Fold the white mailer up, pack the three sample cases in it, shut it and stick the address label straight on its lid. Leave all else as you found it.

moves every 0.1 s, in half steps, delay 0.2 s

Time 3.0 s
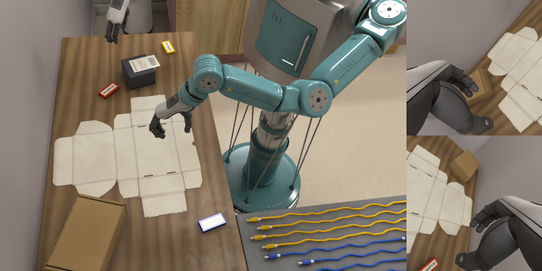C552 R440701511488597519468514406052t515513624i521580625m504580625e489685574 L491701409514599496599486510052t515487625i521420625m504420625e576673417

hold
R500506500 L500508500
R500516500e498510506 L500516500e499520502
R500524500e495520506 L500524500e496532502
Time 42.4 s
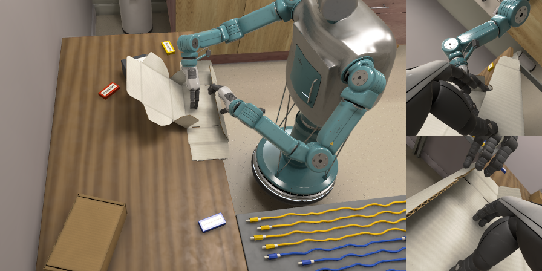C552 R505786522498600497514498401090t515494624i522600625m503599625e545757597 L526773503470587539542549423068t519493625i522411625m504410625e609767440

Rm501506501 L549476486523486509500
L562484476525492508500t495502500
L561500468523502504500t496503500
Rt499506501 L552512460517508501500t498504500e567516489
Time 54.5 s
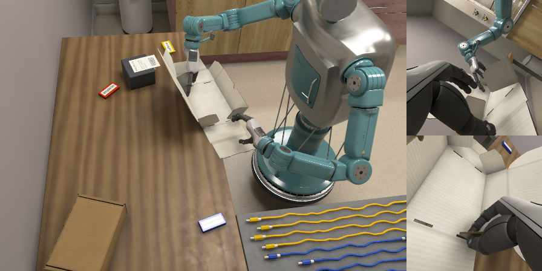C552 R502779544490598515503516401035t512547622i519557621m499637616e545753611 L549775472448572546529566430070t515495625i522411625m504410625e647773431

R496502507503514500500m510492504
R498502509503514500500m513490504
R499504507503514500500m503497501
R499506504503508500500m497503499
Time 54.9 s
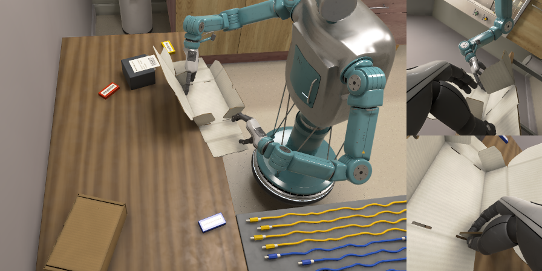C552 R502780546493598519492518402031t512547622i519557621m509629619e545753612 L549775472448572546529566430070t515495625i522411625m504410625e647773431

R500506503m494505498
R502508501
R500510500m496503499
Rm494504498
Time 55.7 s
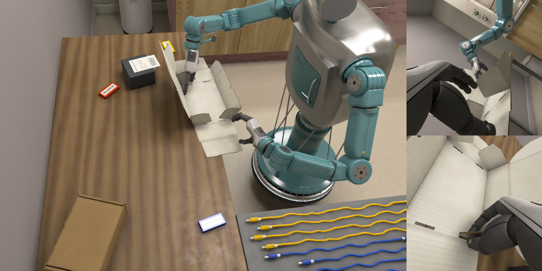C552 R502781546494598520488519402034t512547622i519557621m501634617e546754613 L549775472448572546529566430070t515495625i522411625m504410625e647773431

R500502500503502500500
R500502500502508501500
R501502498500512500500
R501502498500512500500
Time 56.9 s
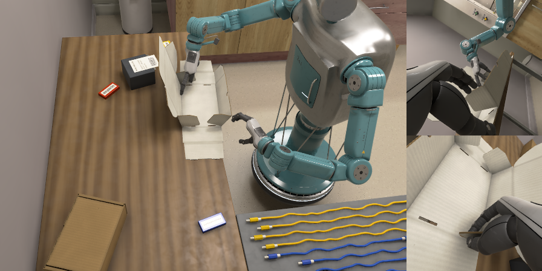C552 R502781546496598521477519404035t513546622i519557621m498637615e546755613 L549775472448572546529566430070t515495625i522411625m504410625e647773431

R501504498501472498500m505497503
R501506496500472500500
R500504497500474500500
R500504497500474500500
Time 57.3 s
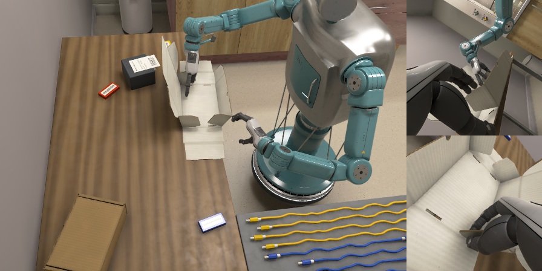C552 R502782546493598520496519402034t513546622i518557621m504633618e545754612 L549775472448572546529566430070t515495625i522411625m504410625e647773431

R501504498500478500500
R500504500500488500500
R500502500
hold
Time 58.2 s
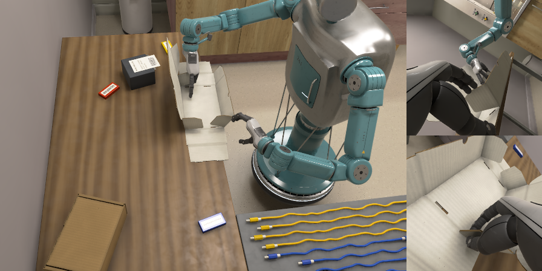C552 R502783546489598518513520403034t513546622i518557621m504634618e545753612 L549775472448572546529566430070t515495625i522411625m504410625e647773431

R502522510
R503526505
R502524504504498498500m500499500
R500522503505494497500m500498501
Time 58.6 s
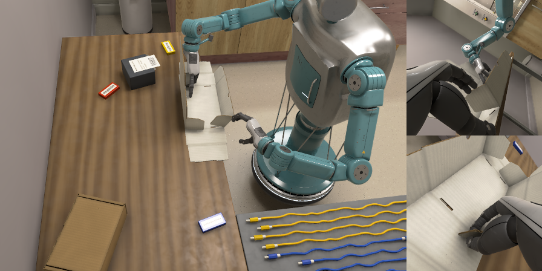C552 R503785548488598517510518402034t513546622i518557621m504634617e547755614 L549775472448572546528566430070t515495625i522411625m504410625e647772431

R500522503505492497500m501496501
R502522504507492498500m503495501
R502526504508498496500m506495502
R500532503m507495503
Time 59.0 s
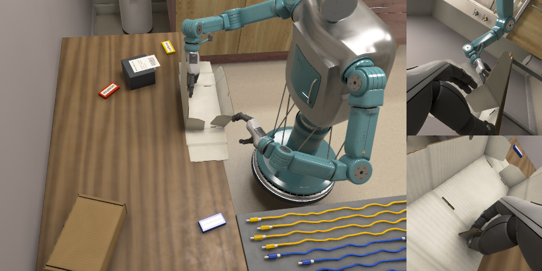C552 R503785548487598515514517402034t513546622i518557621m502634617e547755614 L549775472448572546529566430070t515495625i522411625m504410625e647773431

hold
R502532504508500496500m501500501
Rm502499502
Rm502497504
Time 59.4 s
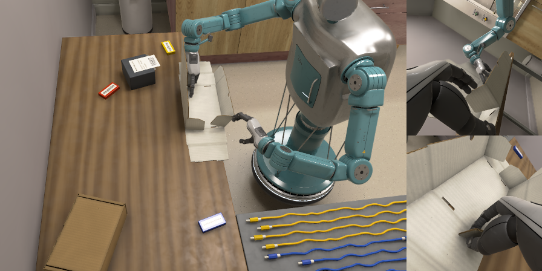C552 R503786548488598514513516402034t513546622i519556620m504633617e547755614 L549775472448571546528566430070t515495625i522411625m504410625e647773431

Rm502496505 L490500497
Rm503496504 L452502485496502492500
L410506473493502484500
L390506469493504481500
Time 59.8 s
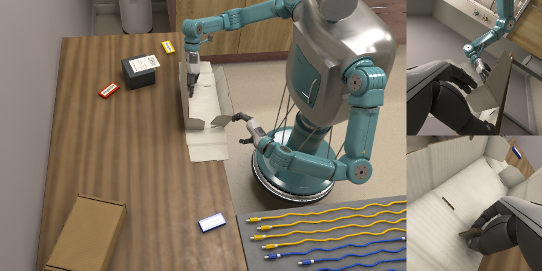C552 R503786548487598513513515402034t513546622i518557621m504633618e547755614 L549775472448572546528566430070t515495625i522411625m504410625e646773431

L392506469491504482500
L410510473492502485500
L433518480493500489500
L459528489
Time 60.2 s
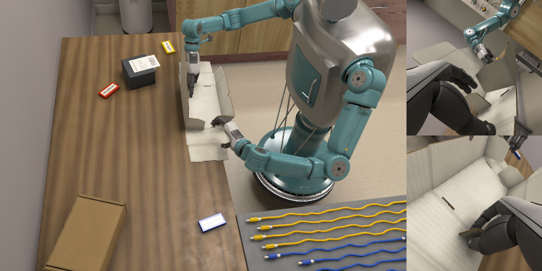C552 R503786548487598513513515402034t513546622i519557621m504633619e547755615 L526777465460581543535557426070t515495625i522411625m504410625e617764431

L478534495
L500524500
L516520503t500503500
L525516505501500498500
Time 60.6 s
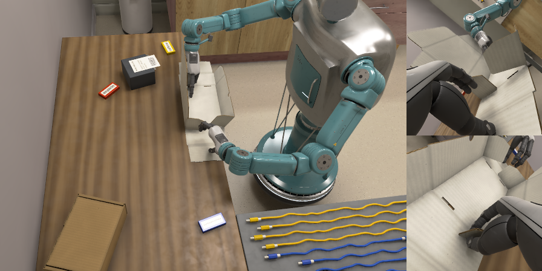C552 R503786548487598513513515402034t513546622i518557621m504633619e547755615 L519780463462583542536555425068t515493625i522411625m504410625e612763434

L526514504t505508500
L516514503t507509500
L507510504t508511499
L509494502t509512499
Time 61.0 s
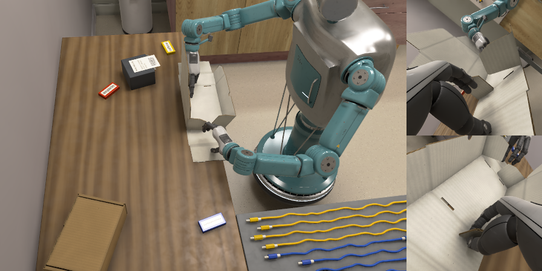C552 R503786547487598513513515402034t512546621i518557621m506634619e547755614 L524781463462583541536554424064t510489624i522411625m504410625e617765432

L516478503t510513499
L536476510505496504500
L557482519507494511500t499499501e577520487
L576492525508494515500t496495501
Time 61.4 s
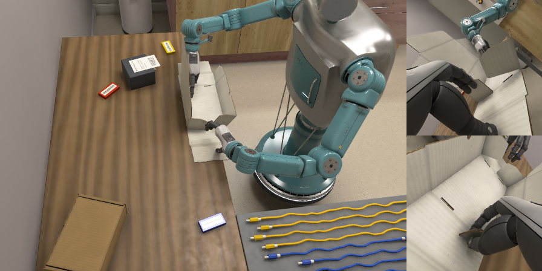C552 R503786547488598513514514402034t512546621i518557621m506634619e547755614 L527778464462583541537555425075t519501624i522411625m504410625e621766430

L583496529509494518500t496494501
L586498528509494518500
L580500526508496515500
L548500517504498508500
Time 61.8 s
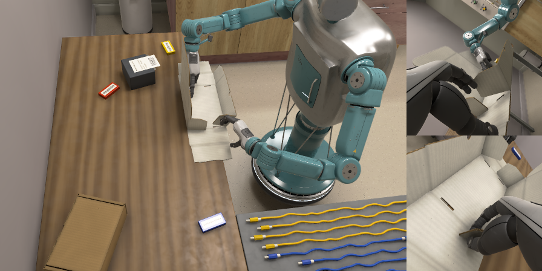C552 R503786547488598513513514402034t512546621i518557621m506634619e547755614 L541776469452576543534562429072t516498624i522411625m504410625e638770429

L513502506
hold
hold
L502526479498492512500t500503500i500496500m500497500
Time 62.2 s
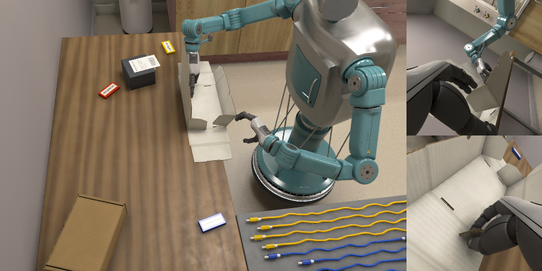C552 R503786547488598513513515402034t512546621i518557621m506634619e547755614 L552775473445571544531566432071t516496625i522411625m504410625e652772431

L507550458495484522500t500505500i500494500m500494500
L507562451494482526500m500495500
L504562449492480528500
L506562450491480526500
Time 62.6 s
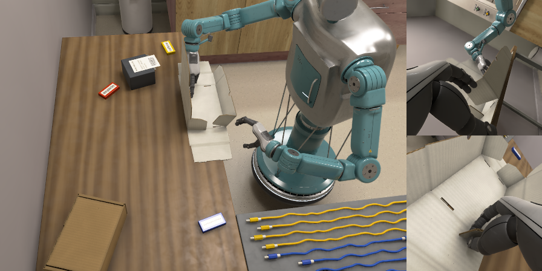C552 R503786547488598513514515402034t512546621i518557621m506634619e547755614 L553780468437567540530567432076t515498625i522407626m504408625e657775435

L507562451490480528500
L505562451490480528500
L498558456491480523500
R502532504523502498500 L482548469496488515500
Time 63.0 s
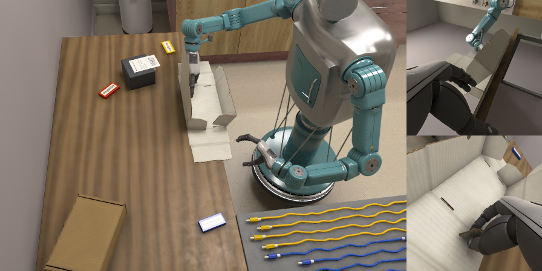C552 R503786547488598513513515402034t512546621i518557621m506634619e547755614 L554793457420554526525569432081t515501625i522405625m504405625e663781448

R503534503531502500500 L463538479498496506500
R503538500537502500500m497498500 L450534484
R504542498540504500500m494499499 L451526490
R504542501537504500500m490496501 L469484497501498496500e485496484
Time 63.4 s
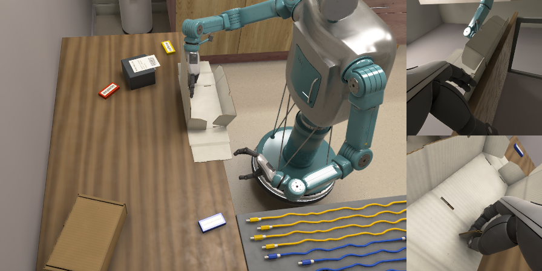C552 R502785548486598517512519403035t512547621i518557621m507636617e546754613 L550802449411544516522570432081t515501625i522405625m504405625e657785455

R503544505m488488507 L487440502505498494500e519490474
Rm488485509 L497422510514498483500e530484468
L496422517526496472500e528480461
R501542508528504498500 L494428526533494468500e524474453
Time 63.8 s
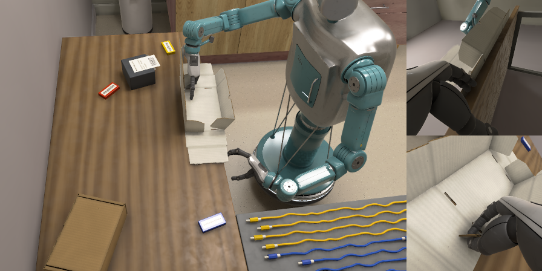C552 R503785547485596523512525404038t511546621i518558621m504642610e545753611 L544797449413546517525571434081t515501625i522405625m504405625e655784449

L493432533537494466500m499498500e518466442
L490438539538494464500
L488444545540494463500m499496500
L487448549540494463500
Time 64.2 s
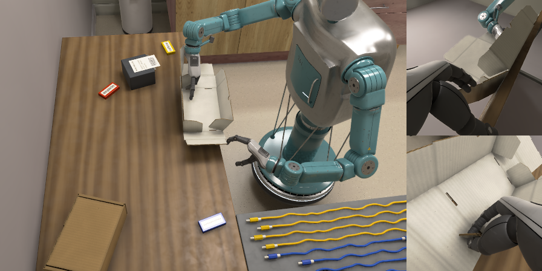C552 R503785546485596523513525404038t511546622i518558621m501641611e545753610 L544783454424560524544575450080t515501625i522405625m504407626e659779441

L487452555538496464500m500499500
L485454564538496464500
L484460568536494467500m501501500
L490470565528488479500
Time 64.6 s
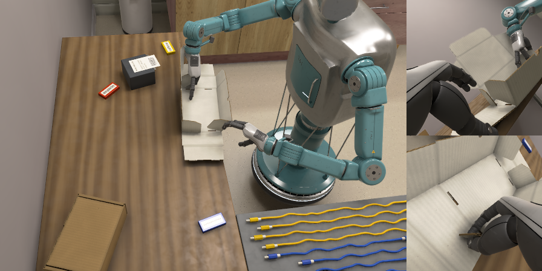C552 R503785546485596523513525404038t511546622i518558621m500641610e545753611 L543772466441570539565571472082t515501625i522405625m504404626e655768427

L496482560521482491500
L505492556513476506500
L507500553506474518500
L501508548499478520500
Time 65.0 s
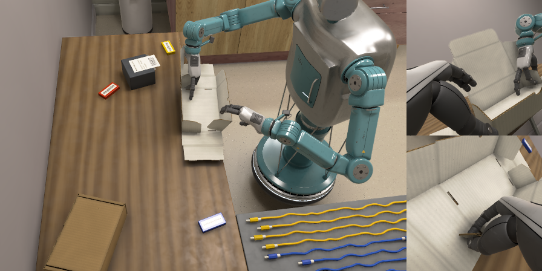C552 R503785546485596523513525404038t511546622i518558621m500641610e545753611 L543764482446569549577564495082t515501624i522405625m504404626e650779440

L488514542497488516500
L470516529498500506500
L456516518498510493500
L445514509497514482500
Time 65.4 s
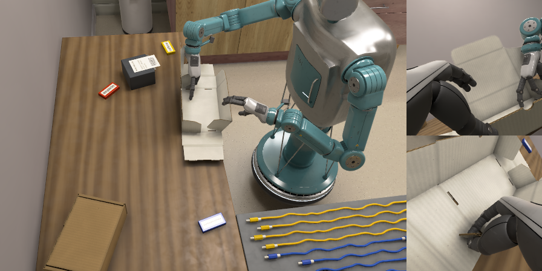C552 R503785546485596523513525404038t511546622i518558621m500641610e545753611 L543765491433561542569573505082t515501624i522405625m504404626e653786456

L445510503497514476500
L463506500499510483500
Lt499500500
hold
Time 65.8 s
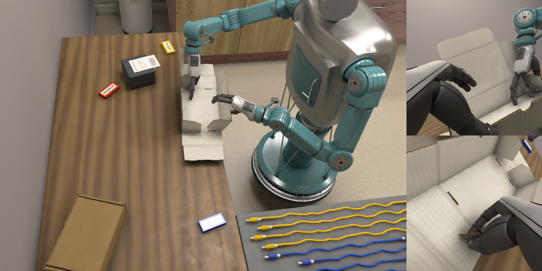C552 R503785546485596523513525404038t511546622i518558621m500641610e545753611 L533767494443568546576565497082t516502624i522405625m504404626e639785452

L496502499
L498502499
L518500494500502500500
L536498486496506502500
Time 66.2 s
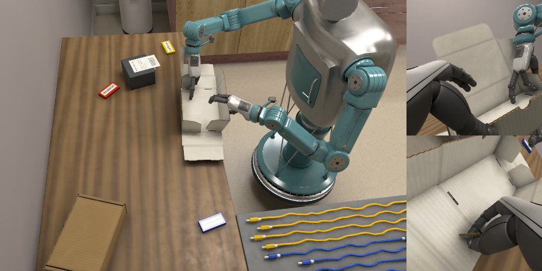C552 R503785546485596523513525404038t511546622i518558621m500641610e545753611 L532767494446570547577563495083t515502624i522405625m504404626e637784451

L532498469485518505500e530468431
L519500456475530511500
L510502445471536515500
L506504440471538515500
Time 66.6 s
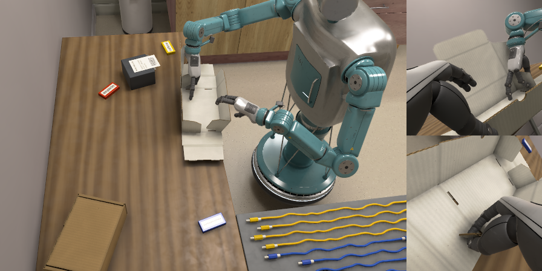C552 R503785546485596523513525404038t511546622i518558621m500641610e545753611 L539766489448572546572566479082t515502624i522405625m504404626e642777437

L495508435471536512500e490428431
L481512436471536512500e472468474
L457518443477538509500
L436524446482536503500
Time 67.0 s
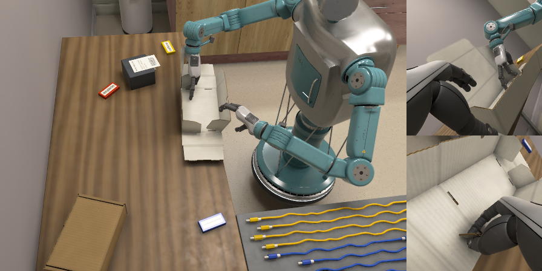C552 R503785546485596523513525404038t511546622i518558621m500641610e545753611 L540768477452576543558565451082t515502624i522405625m504404626e642763422

L422530447484534500500
L416534447484532500500
L428534458487524500500
L450536473491514498500
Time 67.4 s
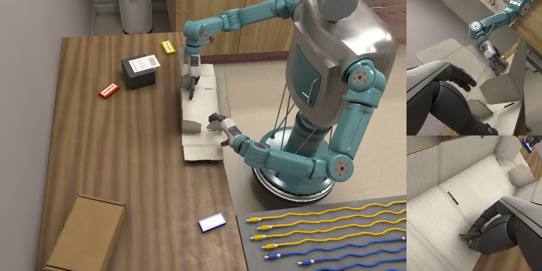C552 R503785546485596523513525404038t511546622i518558621m500641610e545753611 L524773464462581545537558427082t515502624i522405625m504404626e618759426

L466538484494506498500
L475538492
R501536508524506497500 L484528497
R500528503518504494500
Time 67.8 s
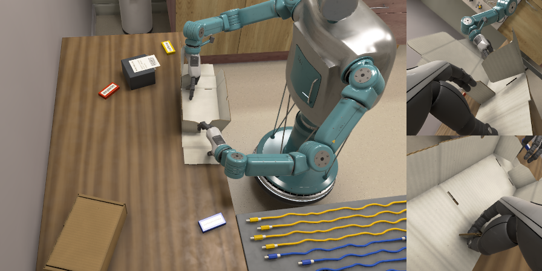C552 R503785546485596523513525404038t511546622i518558621m500641610e545753611 L517779460466583545531555423082t515501625i522405625m504404626e606756432

R500520497511504493500
R500512494507504495500m496487508
R499504492504502495500m494489506 Lt499503499
R498496490500500497500m494492503 Lt499504499
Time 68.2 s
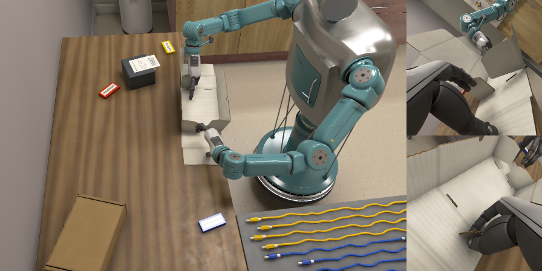C552 R504785545487597520514521403035t512546622i518557621m497635615e545754610 L516780460466584543532553422079t516499625i522405625m504404626e606755431

R498494490498500499500m496497500 L503516505502498501500t499505499
Rm497496501 L512516513502496501500t498506500
R498500499501502498500 L519516518503494500500
L522516521506492500500t503505500
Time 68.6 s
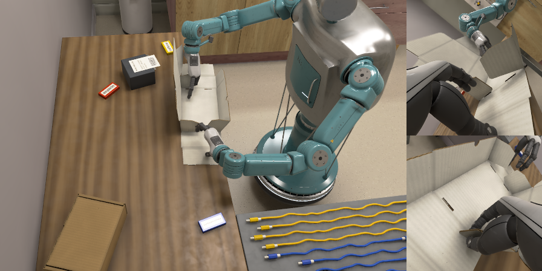C552 R503784543488598517514519403031t513546622i518557621m491628618e545754610 L516780460465584542533553422080t513500624i522405625m504404626e606756431

L523516522506492500500t507504500
R500504500 L523516522504492498500t510504500
L522516524504492498500t511504500e535514493
L523516522504492498500t512504500
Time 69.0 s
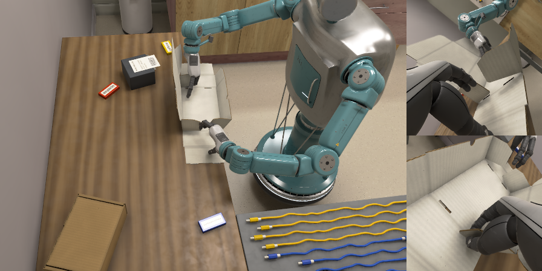C552 R503783543489598518513519403030t514546622i518557621m490624619e545754610 L521780464462583540537554424082t508501624i522405625m504404626e615760429

R499506502503500500500 L519516518t512503500
R499508502507500501500 Lt513503500
R497512503510500501500 Lt513503500
R498516506512500502500 Lt513503500
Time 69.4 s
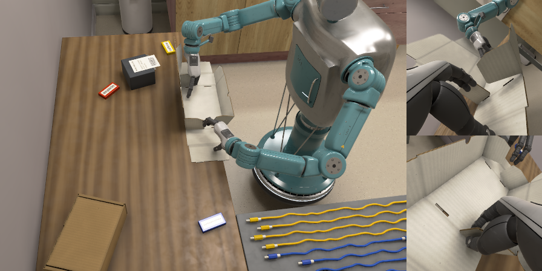C552 R503784544489598519513520403030t514546622i518557621m490624619e545753610 L524780467461583539540553425083t511502624i522405625m504404626e619761427

R498522512514500502500
R498530514517502501500m500497502 Lt512503500
R497536516520502498500m500497502 Lt513503499
R496544517523504498500
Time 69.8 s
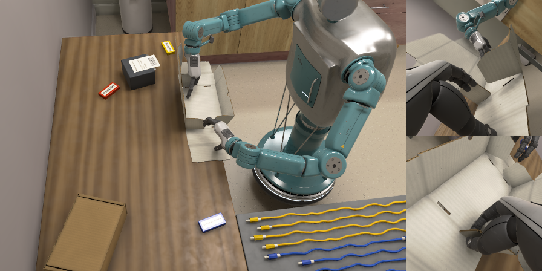C552 R503784545486596524513525404032t514546622i518557621m490628617e544753609 L524780467460583539539554425082t513502624i522405625m504404626e619761427

R496546517525504498500
hold
L503506503
R498544512 L510488503t507505500
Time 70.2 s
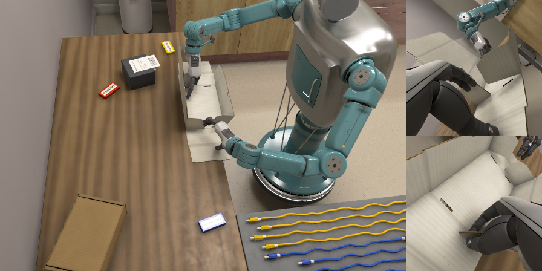C552 R503784546483596524513527404034t513546622i518557621m490632613e545753610 L524780467461583539539554425081t518500624i522405625m504404626e619761428

L525478505505496504500
L545480512505494510500t496501501
L565490519508494512500t492497501
L576496522510494516500t491496500
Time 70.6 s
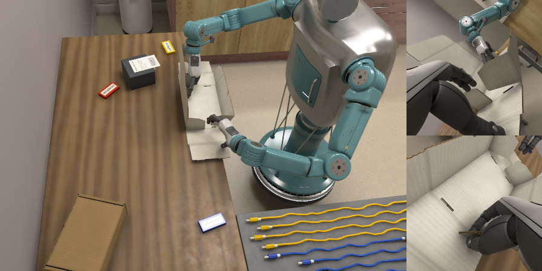C552 R503785546483596524513526404034t513546622i518557621m489632613e545753611 L529776469459582540539556427086t525505624i522405625m504404626e623761426

L580500526509492518500t494497500
L582500527509492518500
L560500519507494511500
L523502507505498504500e533496499
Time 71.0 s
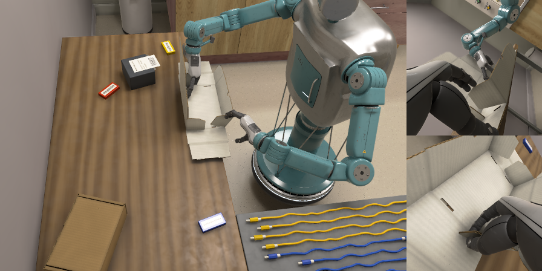C552 R503785546483596524513526404034t513546622i518557621m489632613e545753611 L546774474447574542536564432082t516501624i522405625m504404626e643765424

Le505496497
hold
hold
hold
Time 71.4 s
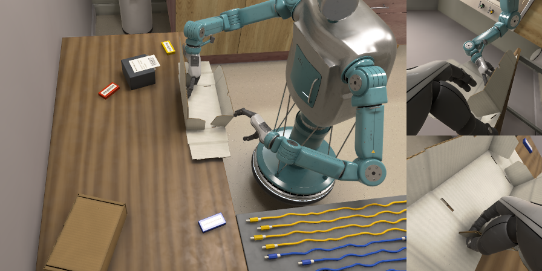C552 R503785546483596524513526404034t513546622i518557621m489633613e545753611 L552774475443570542535568435082t515501624i522405625m504404626e654765424

R497542510527506489500
R497542510529506485500
R497540510527504484500
R498542509529504485500
R498542509
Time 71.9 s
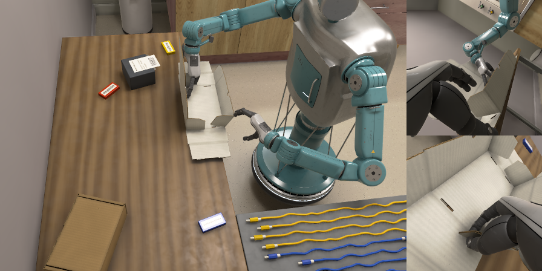C552 R503784546486596524514526404034t513546622i518557621m489633613e544753610 L552774476443570543534568435082t515501624i522405625m504404626e653765424

hold
R499542510526504494500
hold
hold
Le500520518
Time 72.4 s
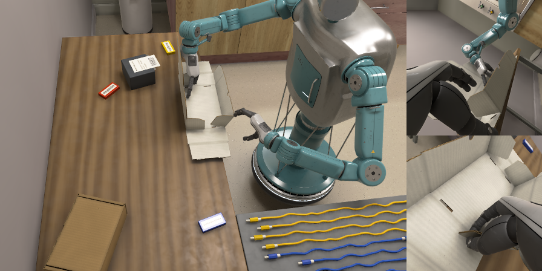C552 R503784546491596525515526405034t513546622i518557621m489633613e543752608 L552774476443570543535568435082t515501624i522405625m504404626e653765424

Le499540538
Le497548550
R499544510526504494500 Le492548553
Le488544558
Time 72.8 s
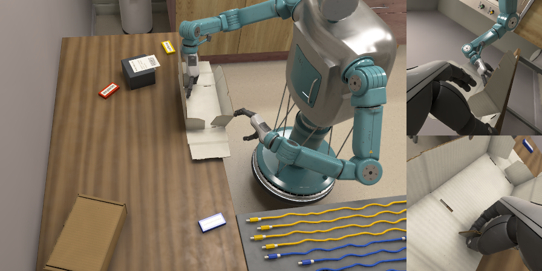C552 R503784546491596525515526405034t513546622i518557621m489633613e543752608 L552774476443570543534568435082t515501624i522405625m504404626e653772430

Le486540556
hold
hold
Le499502504
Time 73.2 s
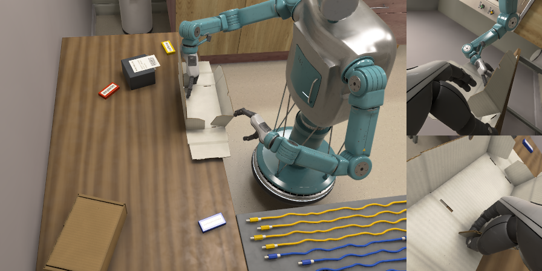C552 R503784546491596525515526405034t513546622i518557621m489633613e543752608 L552774476443570543534568435082t515501624i522405625m504404626e651779440

hold
hold
L499528476495494509500
L502552452492488522500
